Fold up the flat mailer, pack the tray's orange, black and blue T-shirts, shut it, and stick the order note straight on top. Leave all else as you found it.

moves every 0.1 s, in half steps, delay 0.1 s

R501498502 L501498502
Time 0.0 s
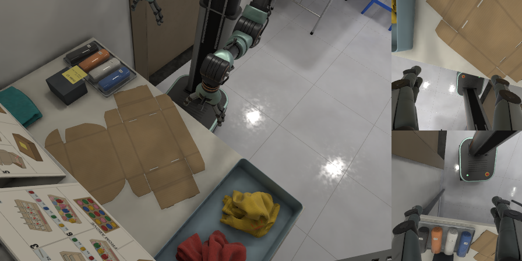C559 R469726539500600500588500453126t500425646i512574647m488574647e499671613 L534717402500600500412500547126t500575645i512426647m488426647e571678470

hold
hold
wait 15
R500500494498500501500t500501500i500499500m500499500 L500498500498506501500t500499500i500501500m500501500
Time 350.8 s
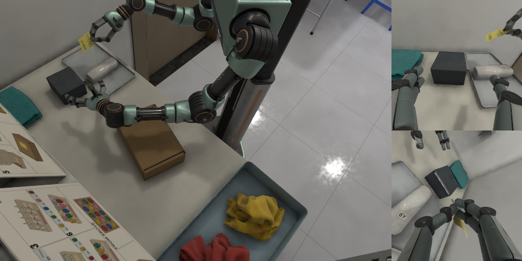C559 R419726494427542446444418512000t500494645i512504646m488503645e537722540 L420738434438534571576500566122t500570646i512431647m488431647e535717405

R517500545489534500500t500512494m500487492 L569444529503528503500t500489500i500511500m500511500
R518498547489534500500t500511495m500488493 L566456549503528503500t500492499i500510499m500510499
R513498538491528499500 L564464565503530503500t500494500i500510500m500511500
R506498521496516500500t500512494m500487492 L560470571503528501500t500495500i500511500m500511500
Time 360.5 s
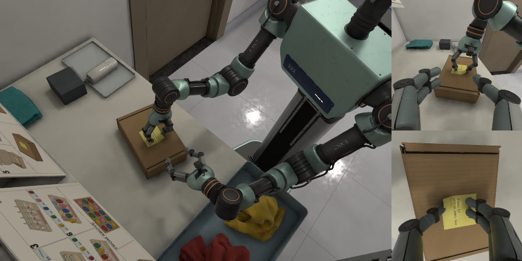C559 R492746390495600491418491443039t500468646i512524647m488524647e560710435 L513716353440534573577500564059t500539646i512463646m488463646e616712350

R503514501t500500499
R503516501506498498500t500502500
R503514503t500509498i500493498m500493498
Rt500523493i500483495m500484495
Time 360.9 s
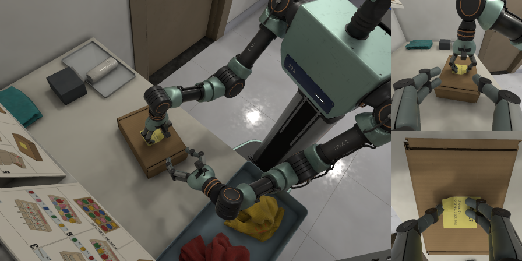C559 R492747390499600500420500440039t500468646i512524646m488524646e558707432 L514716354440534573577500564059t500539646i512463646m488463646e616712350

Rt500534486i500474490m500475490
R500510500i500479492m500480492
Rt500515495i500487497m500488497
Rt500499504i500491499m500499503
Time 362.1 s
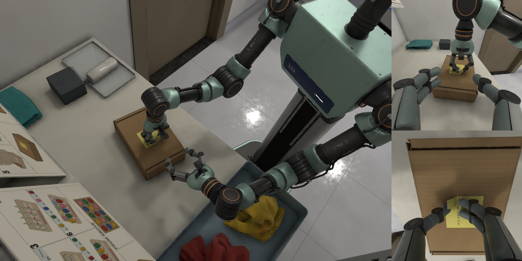C559 R490746388500600501420501440015t500480644i512511646m488513646e556705431 L513716354440534573577500564059t500539646i512463646m488463646e616712350

R496492495t500494501i500513501m500512501
Rt500493501
hold
Rt500496501
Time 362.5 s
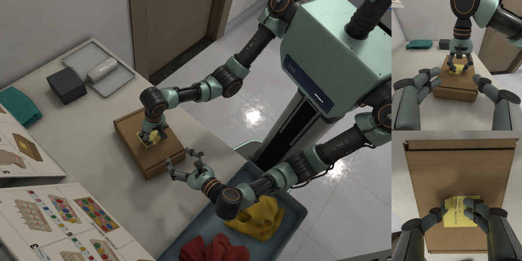C559 R490746388500600500420500440032t500474646i512523647m488523647e555704430 L513716354440534573577500564059t500539646i512463646m488463646e616712350

hold
R505498502t500499500
R506498504
R507498506
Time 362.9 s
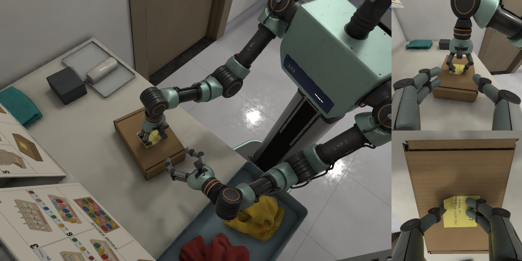C559 R490746388500600500420500440035t500472646i512524647m488524647e555705430 L513716354440534573577500564059t500539646i512463646m488463646e616712350

R508498505t500501500
R508498505
R508498505
Rt500501500
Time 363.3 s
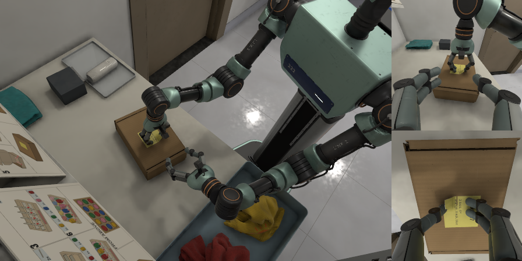C559 R491746389500600500420500440034t500473646i512524647m488524647e556706431 L513716354440534573577500564059t500539646i512463646m488463646e616712350

R505498502
R503498501
hold
hold
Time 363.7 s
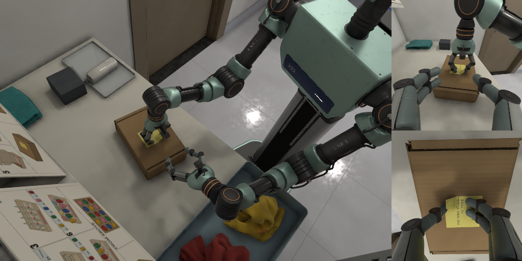C559 R492746389500600500420500440033t500474646i512524647m488524647e557706431 L513716354440534573577500564059t500539646i512463646m488463646e616712350

hold
hold
R501498502
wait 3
R505492502
R508488505
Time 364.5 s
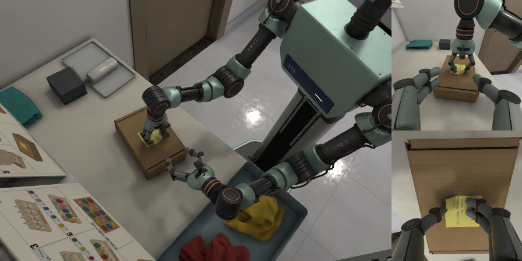C559 R491746389500600500420500440033t500474646i512524647m488524647e557706431 L513716354440534573577500564059t500539646i512463646m488463646e616712350

R511490506
R512494508
R512496508
R512496508
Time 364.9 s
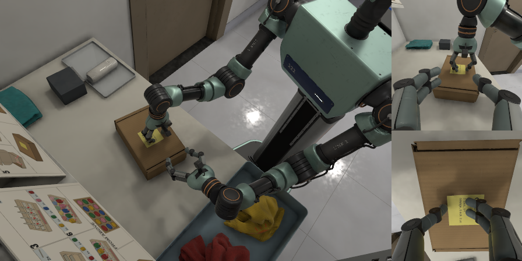C559 R493744390500600500420500440033t500474646i512524647m488524647e558707432 L513716354440534573577500564059t500539646i512463646m488463646e616712350

hold
hold
R503498501
hold
Rt500505500i500496500m500496500
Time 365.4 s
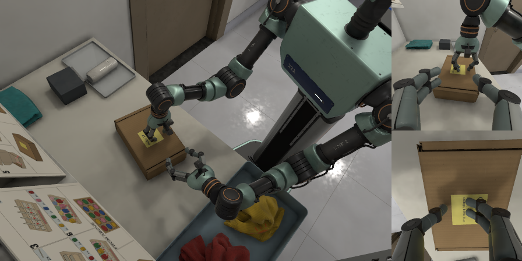C559 R494744391500600500420500440033t500474646i512524647m488524647e559708432 L513716354440534573577500564059t500539646i512463646m488463646e616712350

R500500500t500509497i500493498m500494498
R497500499498500501500t500504500i500496500m500497500
R497498497t500505500i500495500m500495500
R497498497
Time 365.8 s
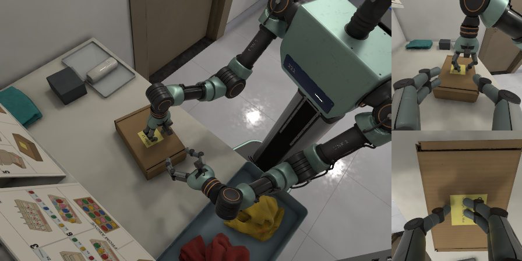C559 R494744391500600500420500440022t500480645i512519646m488520646e559708432 L513716354440534573577500564059t500539646i512463646m488463646e616712350

R497498497t500504500i500495500m500496500
R497498497t500505500i500495500m500495500
R497498497i500495500
R497498497t500504500i500495500m500496500
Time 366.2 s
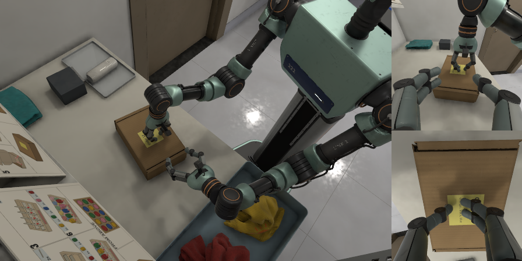C559 R492744390500600500420500440011t500486645i512514647m488515646e557707432 L513716354440534573577500564059t500539646i512463646m488463646e616712350

R499500498t500505500i500495500m500495500
R500504500i500495500m500495500
R503508501t500504500i500495500m500495500
R503510501t500505500i500495500m500495500
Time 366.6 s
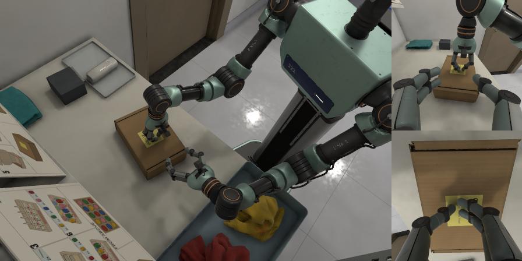C559 R492746390500600500420500440001t500491645i512508647m488510647e557706432 L513716354440534573577500564059t500539646i512463646m488463646e616712350

R503510501i500496500m500495500
R503508501t500503499i500497499m500497499
R503506501t500515492i500487494m500488494
R503504501t500526484i500478488m500480489
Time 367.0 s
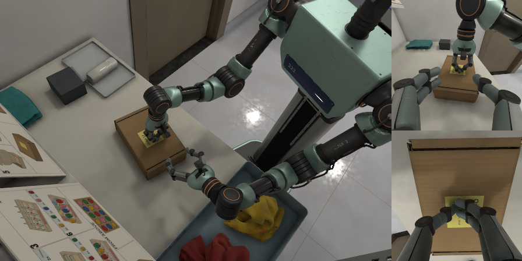C559 R492747390500600499420499440000t500495644i512504646m488504646e557707432 L514716354440534573577500564059t500539646i512463646m488463646e616712350

R501494502t500529479i500475485m500477486
R500482500t500527481
R488478492t500524482i500479487m500480488
R478484483t500521484i500482489
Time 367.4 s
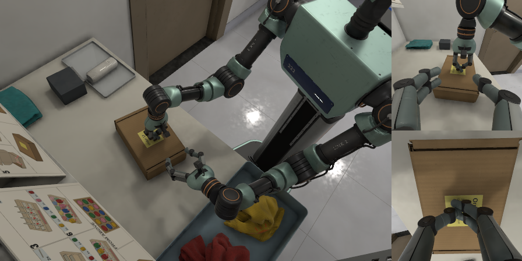C559 R491745389500600499420500440000t500503641i512497643m488500643e556706431 L513716354440534573577500564059t500539646i512463646m488463646e616712350

R471494479
R471504481
R480510488m500482490
R494512496
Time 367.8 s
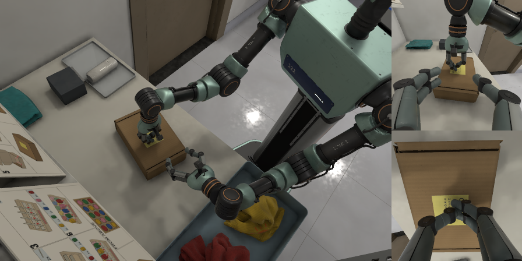C559 R485745385500600500420500440000t500502641i512497643m488499643e551701429 L513716353440534573577500564059t500539646i512463646m488463646e616712350

R503510501t500516488i500487492m500487493
R505508502t500511492i500491495m500491495
R503504501t500506496i500496498m500496498
R500498500t500500499i500501501m500501501
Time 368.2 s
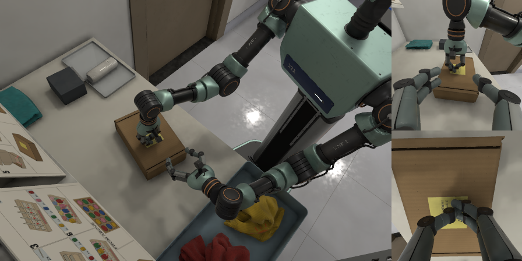C559 R485747385500600500420500440000t500501641i512498643m488500643e551701429 L513716354440534573577500564059t500539646i512463646m488463646e616712350

R500488500t500494502i500505503m500506503
R500480504t500494502i500505503m500506503
R491478516i500505502
R484484530i500505502
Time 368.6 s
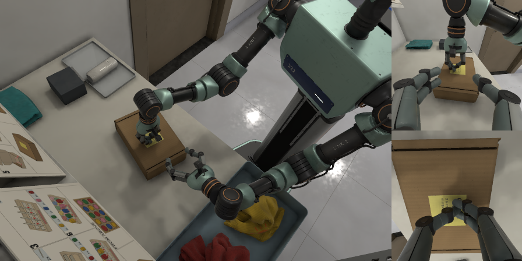C559 R485745385500600499420500440000t500499642i512500645m488502645e551701429 L513716354440534573577500564059t500539646i512463646m488463646e616712350

R478494538t500495501m500505502
R478506537t500494501i500505502
R486512525i500506502
R497512508
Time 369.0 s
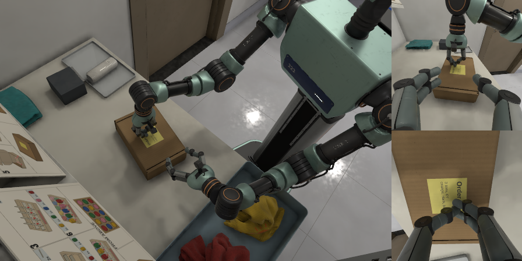C559 R480745393500600499420500440000t500498641i512500645m488504646e547701434 L513716354440534573577500564059t500539646i512463646m488463646e616712350

R503512501t500494502
R504508500i500507503
R504506500
R504504500i500508503
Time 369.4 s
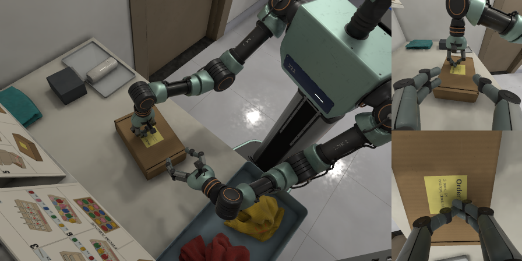C559 R480747393499600499420499440000t500496641i512499644m488506646e547701434 L513716354440534573577500564059t500539646i512463646m488463646e616712350

R504494500t500494501
R506486504
R520480512m500499500
R535484523t500511495i500492496m500490495
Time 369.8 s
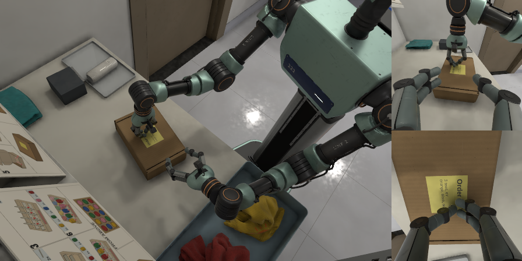C559 R481745394500600500420500440000t500491642i512506647m488507647e548702435 L513716353440534573577500564059t500539646i512463646m488463646e616712350

R543494528t500492503i500501501m500499501
R541504529t500493503i500502501m500501501
R528510517t500492504
R510512505i500501500
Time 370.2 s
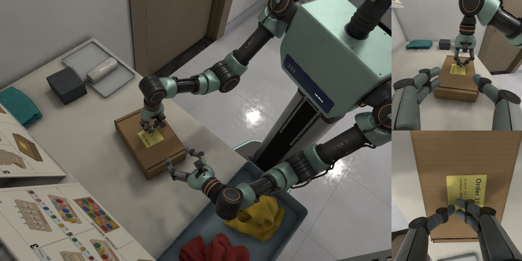C559 R489745399500600499420499440002t500487644i512506647m488505647e555708439 L514716354440534573577500564059t500539646i512463646m488463646e616712350

R502512499
R500510500t500501501i500499500m500499500
Rt500502500i500499500
Rt500502500
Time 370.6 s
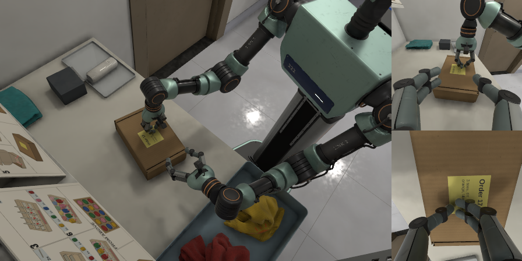C559 R488747398500600499420499440001t500487645i512505647m488504646e555708439 L513716354440534573577500564059t500539646i512463646m488463646e616712350

Rt500504498i500497498m500497498
Ri500496498m500496498
Rt500504498i500495498m500495498
Rt500504499i500496499
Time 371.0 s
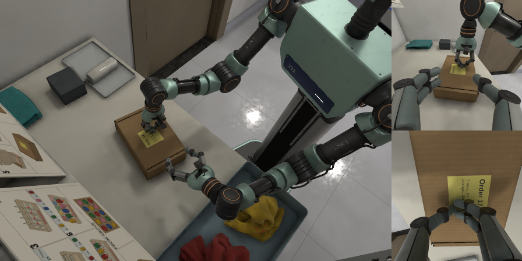C559 R488747398500600499420499440000t500490643i512502645m488501645e555708439 L513716354440534573577500564059t500539646i512463646m488463646e616712350

R503500503t500504499m500497499
R503488501t500504499i500497499m500497499
R503474501t500504499m500496499 L503496501
R502454506494500511500t500502499i500500499m500500499 L508490499
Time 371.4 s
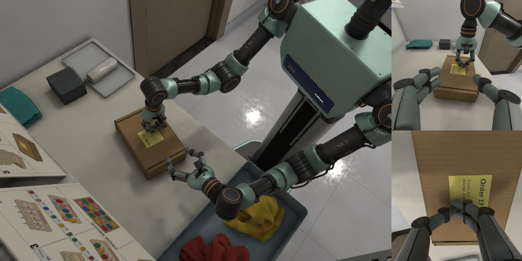C559 R488745399500600500420500440000t500492643i512501645m488500645e554708439 L513716354440534573577500564059t500539646i512463646m488463646e616712350

R503440514488500520500t500498501i500507501m500507501 L514486497
R501434525485500523500t500492502i500514502m500515502 L518482495
R498430533483500524500t500495502i500510502m500510502 L516482496
R492436542483500524500t500489501i500514501m500514501 L514482497
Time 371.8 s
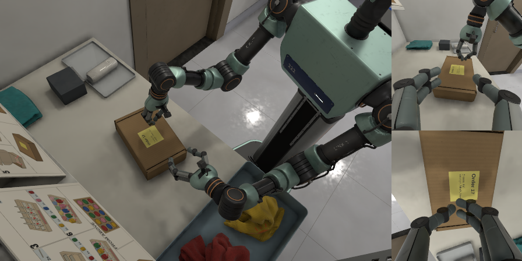C559 R488734402487599491421484441004t500488645i512509646m488509646e557711443 L516713353440534573577500564059t500539646i512463646m488463646e618712349

R491440549483500524500t500496500i500505500m500505500 L514482497
R489444556483500524500t500490500i500511500m500511500 L515482494
R488450558483500524500t500497500i500504500m500504500 L515482494
R487458556483500524500t500490500i500510500m500510500 L516482496
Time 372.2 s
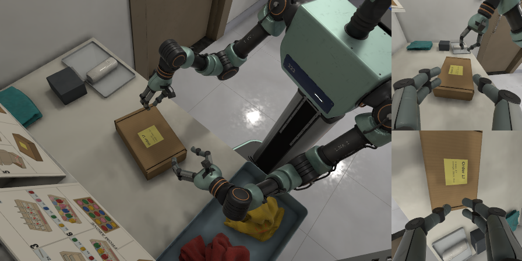C559 R485720413468592478426461445025t500478645i512521647m488520647e555713465 L519710351440534573577500564059t500539646i512463646m488463646e619713348

R489468549483500524500t500497500i500503500m500504500 L516482496
R493480537483500524500t500490500i500510500m500510500 L518484495
R497488525485500521500 L515484494
R501492513490500513500 L511490496
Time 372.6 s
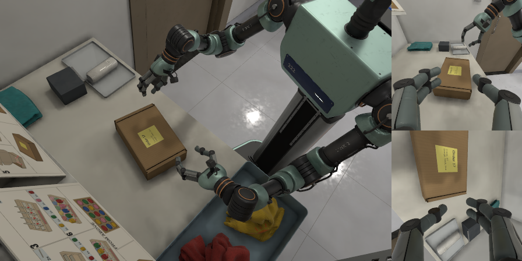C559 R482716421454582468434443450042t500470645i512529647m488529647e556708490 L521706351440534572577500564059t500539646i512463646m488463646e621713347

L506494498
R501498497
hold
hold
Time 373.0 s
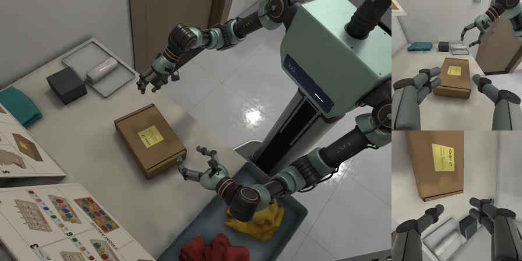C559 R482715421452581466435441452047t500467645i512532647m488532647e557707492 L522706350440534573577500564059t500539646i512463646m488463646e621713346

R503496503501500502500
hold
R503498501
L504496499
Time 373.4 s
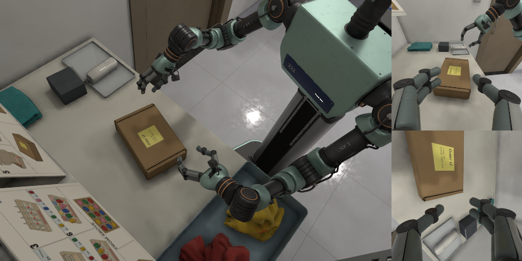C559 R482715422452581466436441451047t500467645i512532647m488532647e557707493 L522706351440534573577500564059t500539646i512463646m488463646e621713346

hold
hold
hold
hold
hold
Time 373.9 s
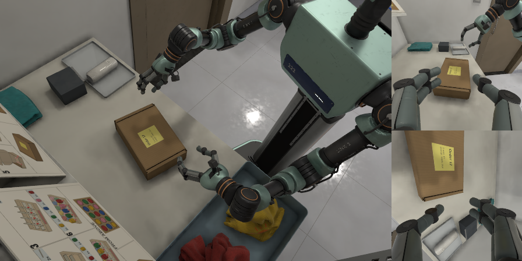C559 R482715422452581466436441451047t500467645i512532647m488532647e557707493 L522706350440534573577500564059t500539646i512463646m488463646e621713346

hold
hold
hold
hold
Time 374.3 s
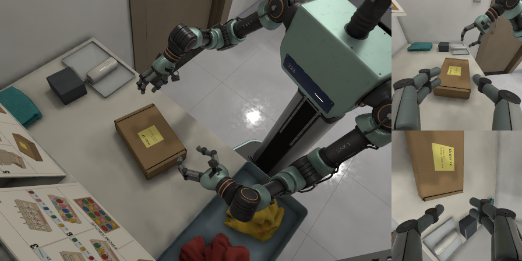C559 R482715422452581466436441451047t500467645i512532647m488532647e557707493 L522706350440534573577500564059t500539646i512463646m488463646e621713346

done
